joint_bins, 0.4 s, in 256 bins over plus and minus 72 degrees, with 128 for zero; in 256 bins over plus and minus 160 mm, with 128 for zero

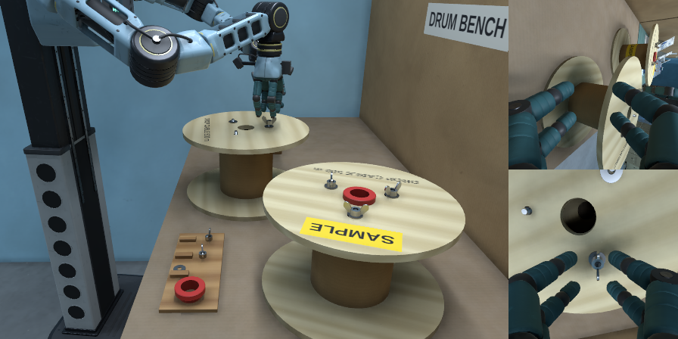R joints 52 16 -51 83 -131 106 148, 511 -80 1031, 0 0 -100, 18 98 0, 30, tips 19 -23 131, 19 23 132, -19 23 131, -19 -23 131. L joints 64 60 -95 92 -36 28 -92, 521 152 1004, 32 -78 -54, 10 -54 84, 38, tips 19 27 131, 19 -27 131, -19 -27 131, -19 27 131. Torso joints 850. Base. Camera 571 -1084 1299, -9 91 -40, 100 10 0

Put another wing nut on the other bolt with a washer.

128 163 123 153 150 122 89 75 128 128 128 128 128 128 128 128 128 128 128 128 128 128 128 128 128 128 128 87 128 128 128 128 128 128 128 128 128 128 128 128 128 128 128 128
